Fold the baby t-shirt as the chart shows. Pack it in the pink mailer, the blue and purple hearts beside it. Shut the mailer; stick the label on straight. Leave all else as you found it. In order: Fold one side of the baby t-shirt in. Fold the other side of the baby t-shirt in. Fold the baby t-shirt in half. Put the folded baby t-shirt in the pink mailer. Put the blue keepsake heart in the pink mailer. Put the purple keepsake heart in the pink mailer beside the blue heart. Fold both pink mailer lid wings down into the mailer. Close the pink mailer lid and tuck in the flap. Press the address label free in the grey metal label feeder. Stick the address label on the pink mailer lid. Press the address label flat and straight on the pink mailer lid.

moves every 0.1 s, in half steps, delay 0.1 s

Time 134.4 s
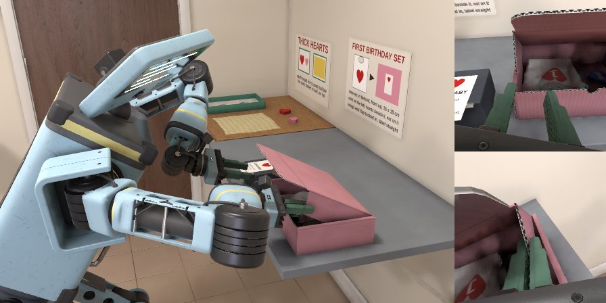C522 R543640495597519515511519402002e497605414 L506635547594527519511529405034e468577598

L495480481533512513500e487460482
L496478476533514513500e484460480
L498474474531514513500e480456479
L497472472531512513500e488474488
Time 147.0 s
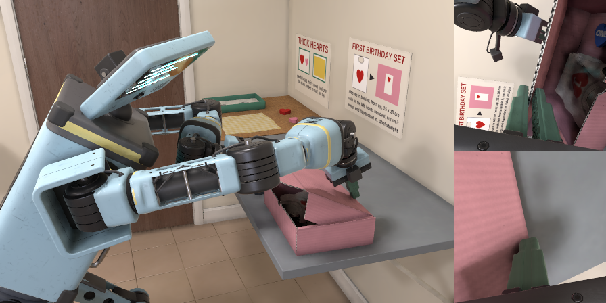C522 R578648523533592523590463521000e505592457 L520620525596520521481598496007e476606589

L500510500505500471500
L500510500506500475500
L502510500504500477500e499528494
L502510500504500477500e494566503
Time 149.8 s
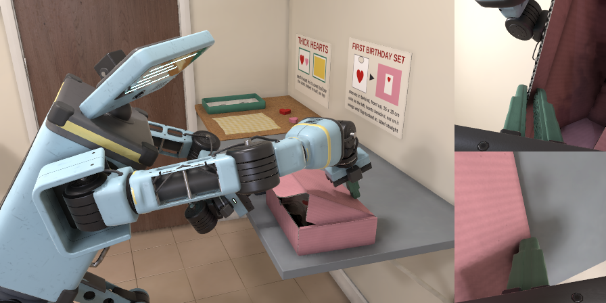C522 R579648523533591523590462521000e505592457 L520627525586452518547588510010e471634588

L517516505499500504507e491520506
L517522505499500504500e489524508
L517518503499502504505e491522506
L517516505499500506500e491520508
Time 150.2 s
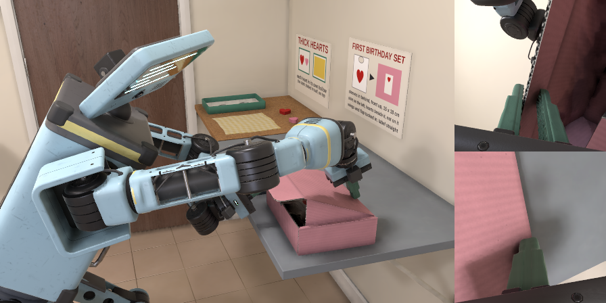C522 R579648523533591523590462521000e505592457 L521629525587453518546588509017e470637589

L511514504499500508503e489522508
L509514503499500516500e485528509
L507514503496500525504e483530509
L505514503495500529500
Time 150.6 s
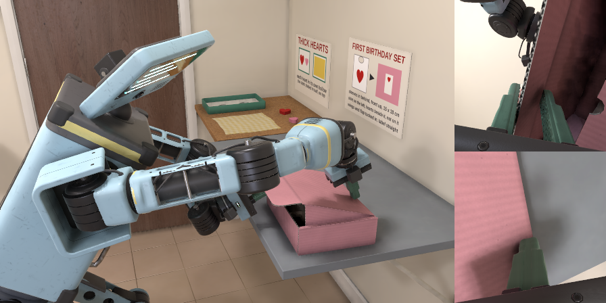C522 R579648523533592523590462521000e505592457 L523633525590460518539592508026e467643590

L504512501493500530504
L504512499493500530500
L502512500495500529505
L502512502495500529500
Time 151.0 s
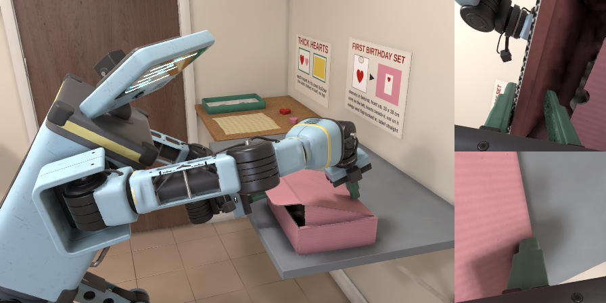C522 R579648523533592523590462521000e505592457 L524635525596482519518598504034e465646591

L504512501493500532504
L504514499493500532500e501500494
L502514500493500532505e503498493
L502512502493500532500
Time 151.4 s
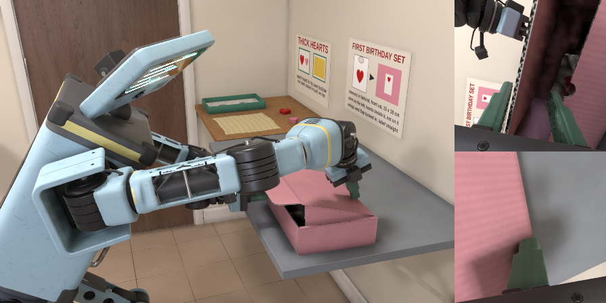C522 R579648523533592523590462521000e505592457 L524638526598506519494600499043e465647590

L504512501495500529500
L502506502497500517500
hold
L502502500
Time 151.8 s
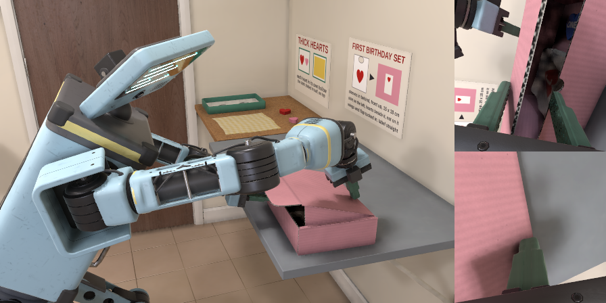C522 R579648523533592523590462521000e505592457 L524640526595525518475597495048e465647589

hold
L500500498500500500497
L489498498501500494500
L479496495502500487497
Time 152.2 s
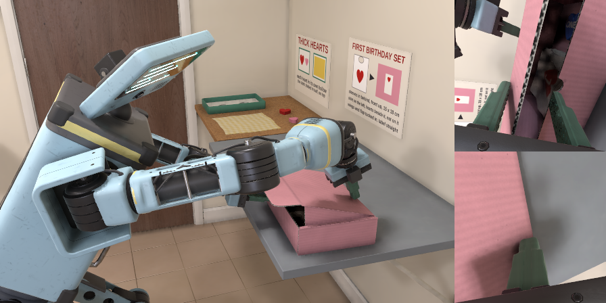C522 R579648523533592523590462521000e505592457 L524640526595525519475597495045e465647588

L475496494504500485500
L477494494504500485497
L479494495501500484500
L483494497501500484497e493510497
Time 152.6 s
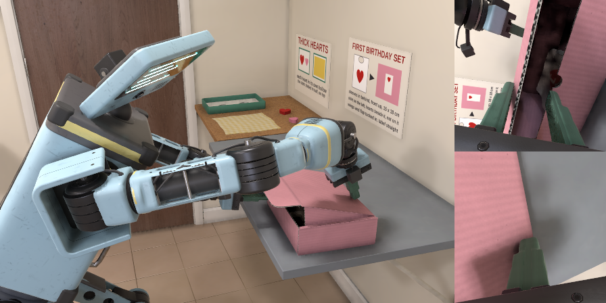C522 R579648523533592523590462521000e505592457 L519639524597515519485599497039e465648588

L489494498504498485500e491514497
L493494497504498485492e491514497
L498494498502500489500e491514497
L500494500501500496493e492514499
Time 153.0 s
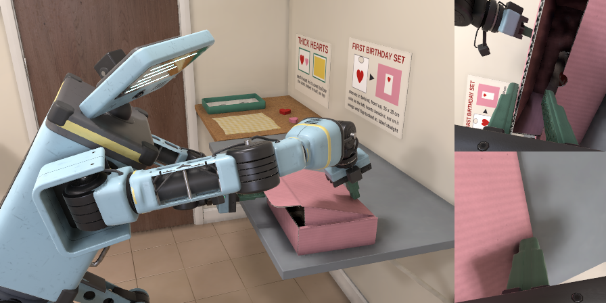C522 R579648523533592523590462521000e505592457 L516638524598503520497600499028e463650588

L502494502502500498500e493514497
L502494500501500496493e493514497
L500492500e491512497
L500490500500500498486e491510495
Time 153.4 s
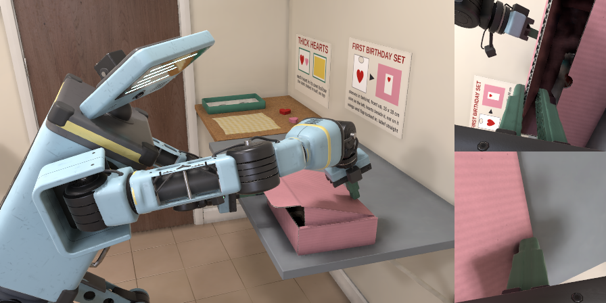C522 R579648523533592523590462521000e505592457 L516636524598499520501600500014e462653587

L500490500e493512495
L502490500e493512495
L500492500
hold
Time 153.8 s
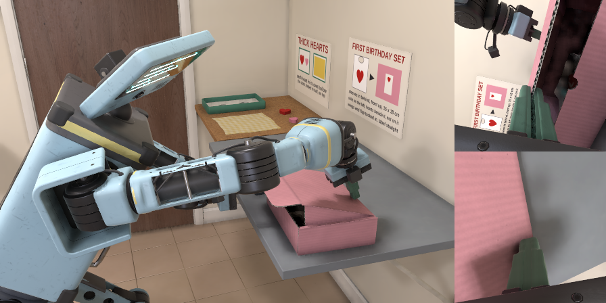C522 R579648523533592523590462521000e505592457 L517634524598499520501600501002e460656586

hold
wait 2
L500494500501500492500
R500506502498500502500 L502490502502500487500
R500504502499500504500 L504488501502500486500
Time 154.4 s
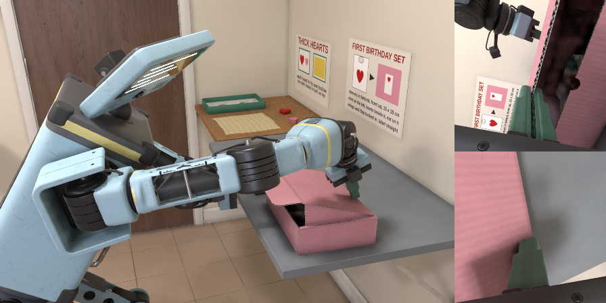C522 R579648523533592523590463521000e505592457 L517634524598498520502600501002e460656586

R500504502499500504500 L504486501502500486500
R500504500499500504500 L504486501502500486500
R500504500499500504500 L506488501504500485500
R500504500499500504500 L506488501503500483500
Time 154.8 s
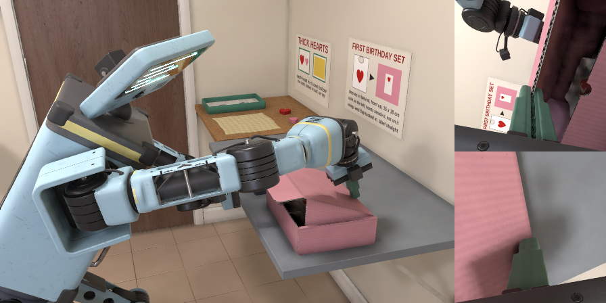C522 R579648523530593522591465522000e505593459 L518631524597489520510599502002e460655587

R500502500501500504500 L506488501501500484500
R498502500501500504500 L509488503502500486500
R498502500499500504500 L509488503504500485500
R498502500499500504500 L509488503504500485500
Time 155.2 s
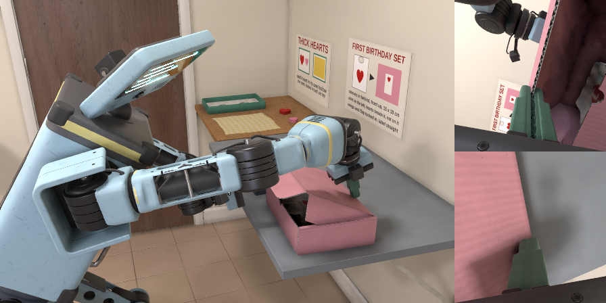C522 R579647523528594521592468522000e505593460 L520629524596480519520598504002e461654589

R500500500499500504500 L511488502502500486500
L511490502502500486500
L511490502504500485500
R498502500 L511490502504500485500
